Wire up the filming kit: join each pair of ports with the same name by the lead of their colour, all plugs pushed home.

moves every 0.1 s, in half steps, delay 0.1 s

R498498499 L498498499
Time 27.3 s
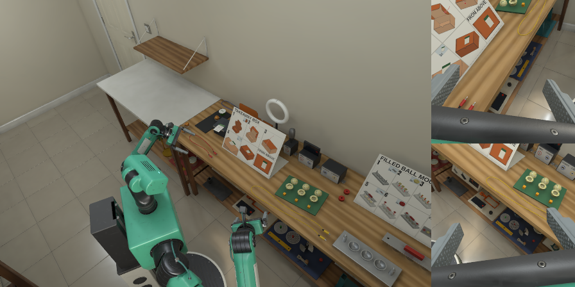C544 R509767415519558579596472497110e497790295 L433785550582555487465532412110e329826547

R498494499 L498494499
R498486499e500488500 L498486499e500486500
R498472499e498472499 L498472499e500474497
R497460498e498460499 L497460498e500460497
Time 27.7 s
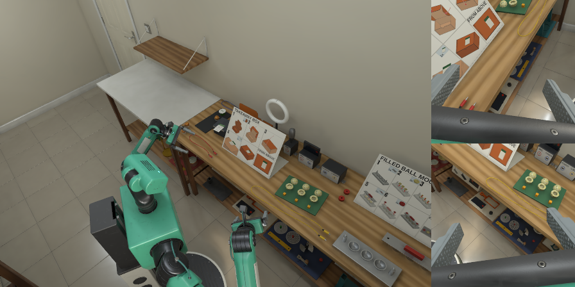C544 R509765415519558579596472497110e498789296 L433783550582555487465531412110e329825548

R497450498e502454501 L497450498e500452503
R498440499e508450506 L498440499e504444512
R498446499e507454505 L500446500e503450510
R498454499e503460502 L498454499e500456503
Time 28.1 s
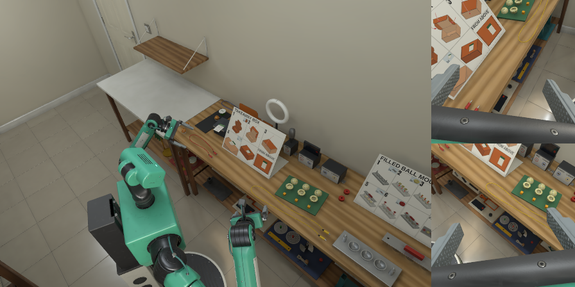C544 R509754415520557579596472497110e498779296 L433772550582555487465532412110e330815549

R497458498e500460500 L497456498e500458500
R497460498e498460499 L497460498e500460497
R498460499e498460499 L498460499e500460497
R498456499e500458500 L498456499e500456500
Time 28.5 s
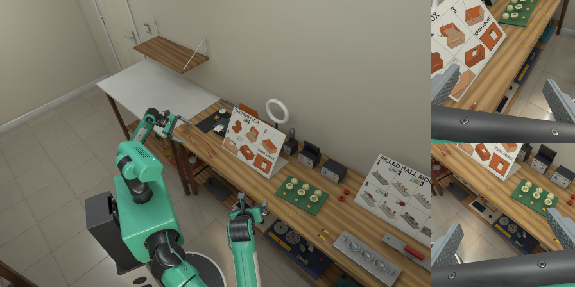C544 R509746414519558579596472497110e498770296 L433763550582555487465531412110e330806549

R498454499e502456501 L498454499e500454503
R498458499e500460500 L498458499e500460500
R498458499e500460500 L498458499e500458500
R497456498e500458500 L498456499e500456500
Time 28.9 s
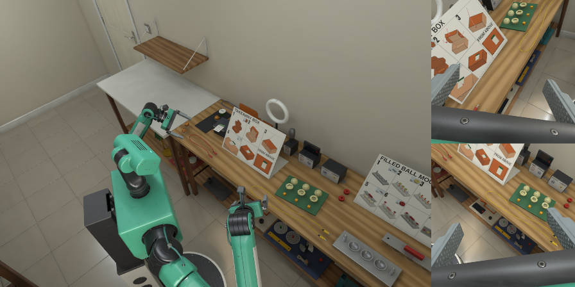C544 R509737415519558579596472497110e498761296 L433754550582555487465531412110e330797549

R497462498e497458498 L497460498e498460496
R497474498e492466494 L497472498e495470489
R498488499e495484494
hold
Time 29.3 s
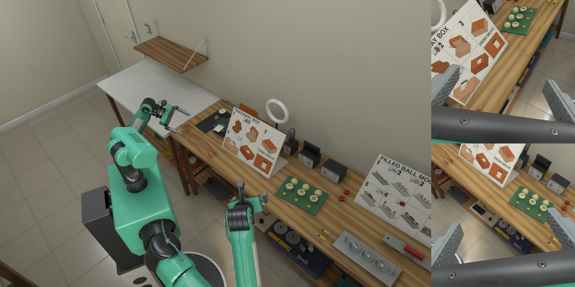C544 R509730415519558579596472497110e497753296 L433747550582555487465532412110e329789548

hold
hold
hold
hold
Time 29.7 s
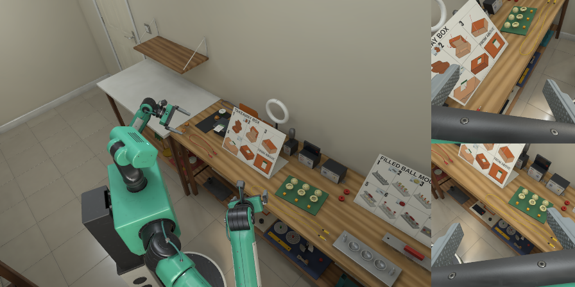C544 R509730415519558579596472497110e497752295 L433748550582555487465531412110e329789547

B505504501
R497498498 B513510502
B523518504
B532525506
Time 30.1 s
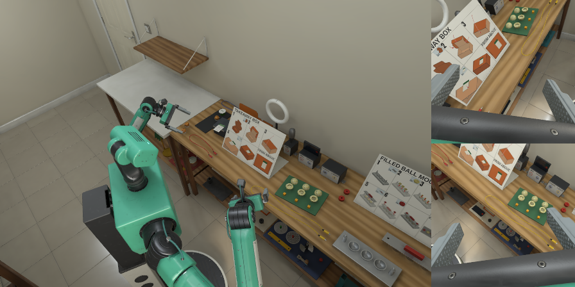C544 R511730417519557580596472497110e499752298 L434747553583555488465532412110e330789550

B540532507
B547537508
B550540509
B551541509
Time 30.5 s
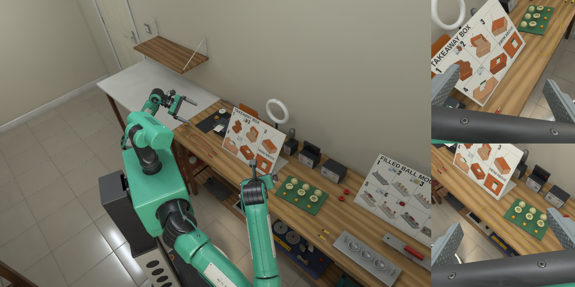C544 R523730441517557580596472499110e512752318 L443747574583555489467532411110e338789566

B550540509
B547537509
B542533508
B537529506
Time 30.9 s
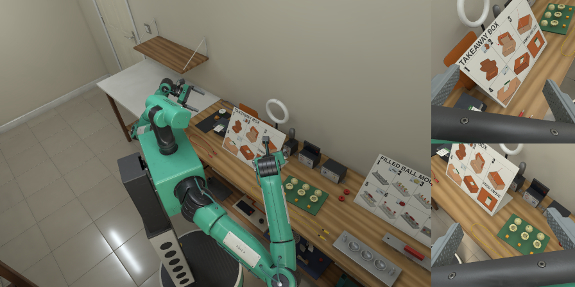C544 R536730468515558580596472502110e528752344 L452748599583555491470531410110e348789587

B527522505
B517514504
hold
hold
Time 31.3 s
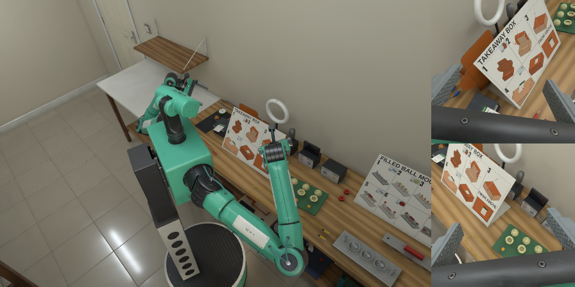C544 R542730481514558580596472503110e538752360 L457748611583555492471531410110e354789601

hold
hold
hold
hold
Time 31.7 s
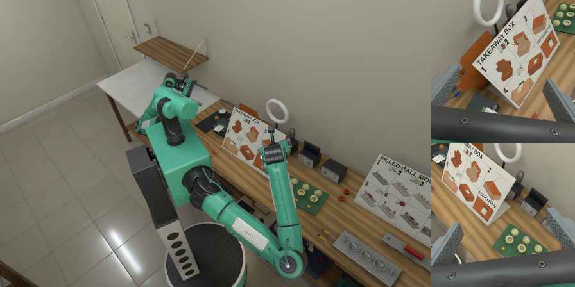C544 R541730479514557581596472503110e538752360 L456747609583555493471532410110e353789600

hold
hold
hold
hold
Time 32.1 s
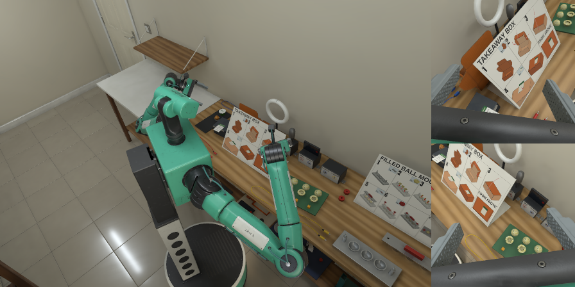C544 R542730480514558581596472503110e538752360 L456747610583555492471532410110e353789601

hold
hold
L501500496500502500500
L504500491500506500500
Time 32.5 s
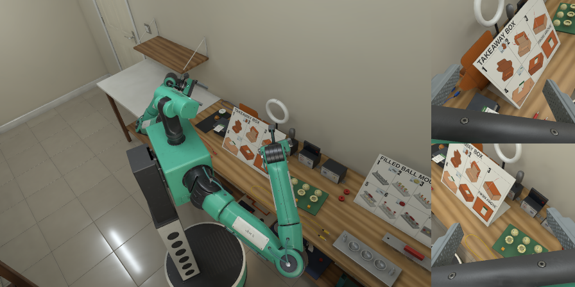C544 R542730480514558581596472503110e538752360 L457748610583555492471531410110e353789601

L512502486500512500500
L518504481500516500500
L523508474500520500500
L527508468500522500500
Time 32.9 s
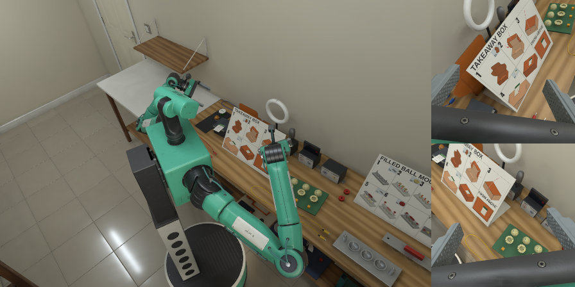C544 R542730480514558581596472503110e538752360 L460749607582555485462531413110e354788602

L530510465498526499500
L532512459498530499500e522492525
L532514454498534499500
L535514451497536498500
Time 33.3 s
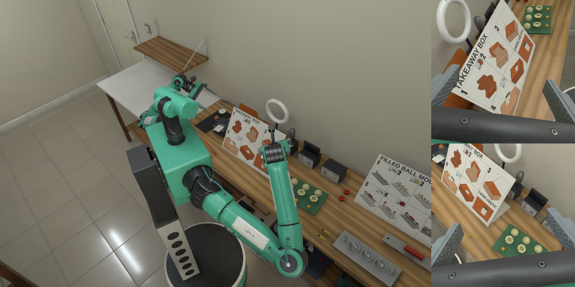C544 R542730480514558581596472503110e538752360 L468752598576555465443531424110e359785609

L532518447494538498500
L531520441494540498500
L528522439494540498500
L525524440491538499500
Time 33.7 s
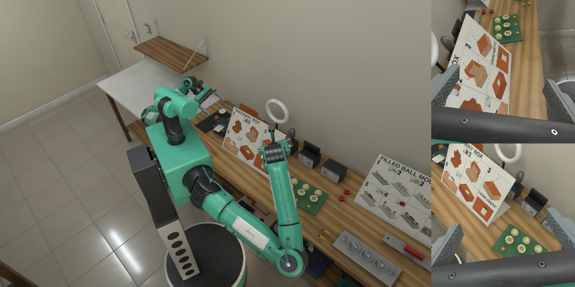C544 R542730480514558581596472503110e538752360 L475756588565553445426529439110e362781614

L523526440490536498500
L519530442488534499500
L514534446487534501500
L510536448486530500500e526462528
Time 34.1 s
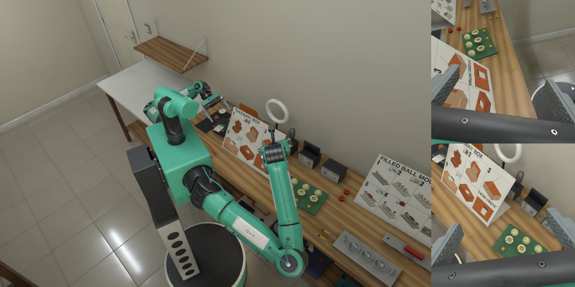C544 R542730480514558581596472503110e538752360 L480762576548547426412525459110e368774621

L508538454484524501500e520458527
L506542457484520501500e520452527
L504544463483516503500e520450527
L502546470483510503500e518452523
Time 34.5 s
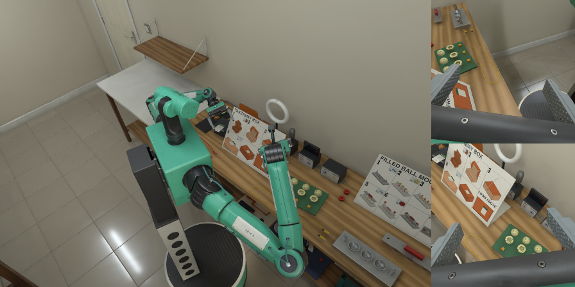C544 R542730480514558581596472503110e538752360 L483773565532537413406520473110e374763628

L502550480485502504500e515456518
L500554486487496505500e511454515
L497558493489490505500e508450513
L496562502493486507500e508454510
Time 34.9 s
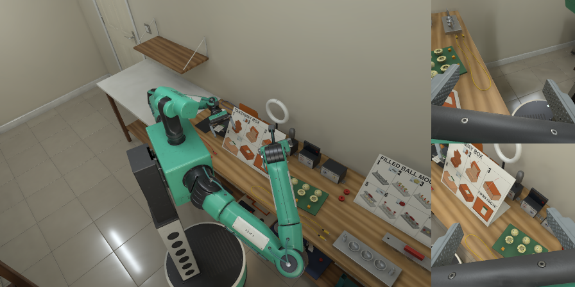C544 R542730480514558581596472503110e538752360 L483783562532530410405515471110e375755631

L491566509496484509500e503454510
L486570517500482510500e500454507
L479576527505480511500e499454504
L473578532506478512500
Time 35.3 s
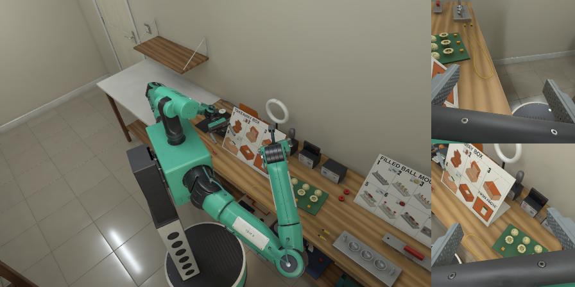C544 R542730480514558581596472503110e538752360 L482798565541530414409508460110e376745633

L465576536510478514500
L456576538511478515500
L453572543514478515500e492460497
L446570545516480516500e487468494
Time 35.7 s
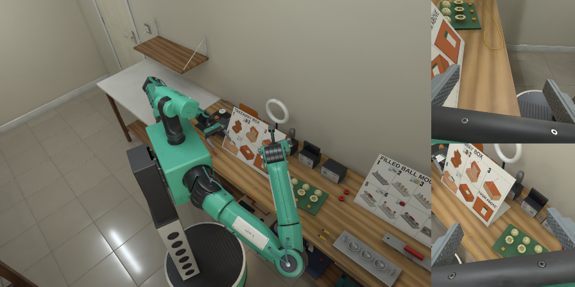C544 R542730480514558581596472503110e538752360 L474815573551541424416502446110e375736633

L443562546517482514500
L441558542516484516500
L440554541516484516500
L440546536515486513500
